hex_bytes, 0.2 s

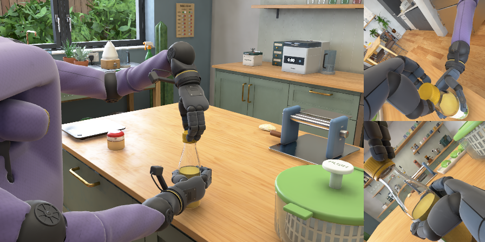R 20 398 868, -14 5 99, 99 0 14, 41, tips 17 13 105, 26 69 106, 7 69 106. L 22 284 853, -1 100 0, -40 0 92, 28, tips 11 -16 105, 26 -59 107, 7 -59 107. Camera 480, 0 29 96, 100 -1 0

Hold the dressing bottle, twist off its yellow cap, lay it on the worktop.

800800801800800800B098008008008008008008008008007FB80380180080339FD7981382E81B8007E08138007F980D
